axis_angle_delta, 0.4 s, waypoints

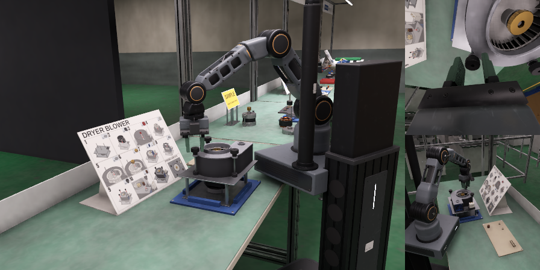R 133 495 193, 0 0 -100, -47 -88 0, 36. Base. Camera -864 1072 550, 82 -50 -26, -53 -85 -3

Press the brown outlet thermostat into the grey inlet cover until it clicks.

position: 0.0 0.0 0.6; rotation: -0.04 -0.01 -1.00 0.4; gripper: 3.8
base: 0.0 0.0 0.0
